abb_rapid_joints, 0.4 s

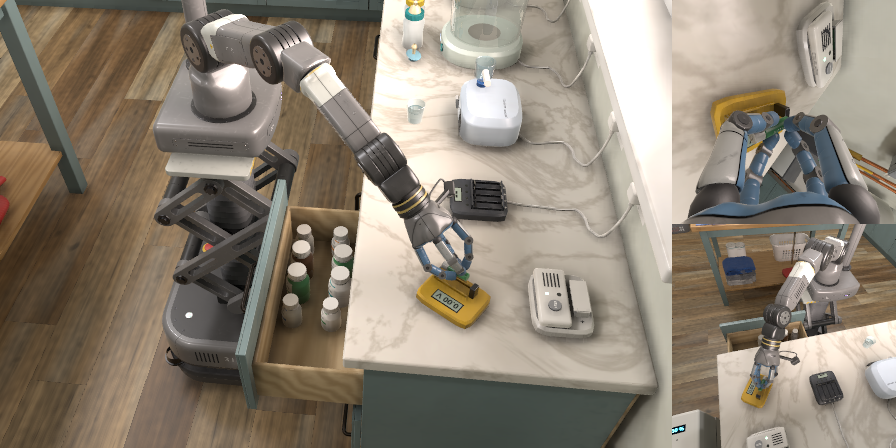R joints 45 62 49 27 26 10, 532 -455 264, 63 -36 -69, 7 -85 52, 13, tips 0 -17 123, 9 0 120, 0 10 121, -17 0 123. Torso joints 200. Camera 409 -1169 1131, -8 67 -74, 99 11 -1
MoveAbsJ [45.4,61.6,49.4,26.7,25.8,9.8], vmax, fine, tool0;
g_MoveTo 12.9;
Set_thumb [0.0,-16.6,122.7];
Set_index [9.0,0.0,120.0];
Set_middle [0.0,9.8,121.0];
Set_ring [-16.7,0.0,123.1];
Set_torso [199.7];

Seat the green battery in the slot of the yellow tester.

MoveAbsJ [45.0,64.4,48.6,27.5,23.5,9.4], vmax, fine, tool0;
g_MoveTo 8.9;
Set_thumb [0.0,-13.7,121.9];
Set_index [9.1,0.0,120.0];
Set_middle [0.0,9.6,121.0];
Set_ring [-11.7,0.0,121.0];
